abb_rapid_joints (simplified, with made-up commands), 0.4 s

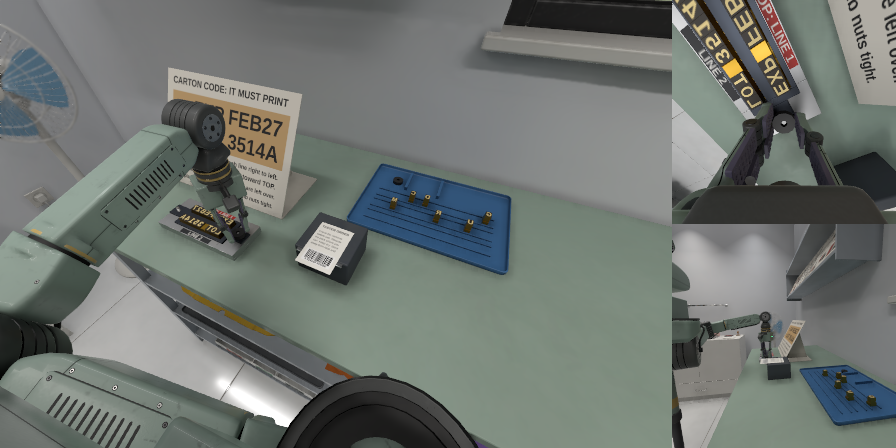R joints -102 96 79 102 82 100 124, 537 386 872, 0 0 -100, 82 -57 0, 27. Torso joints 589. Base. Head 21 46. Camera 231 28 1319, 64 24 -73, 35 -94 0
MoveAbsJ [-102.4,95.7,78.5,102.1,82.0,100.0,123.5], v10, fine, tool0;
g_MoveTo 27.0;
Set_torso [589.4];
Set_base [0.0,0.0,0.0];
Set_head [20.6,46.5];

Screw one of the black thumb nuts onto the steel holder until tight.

MoveAbsJ [-102.0,94.5,77.5,102.2,83.0,101.2,155.5], v20, fine, tool0;
g_MoveTo 18.8;
Set_base [-0.1,0.1,0.0];
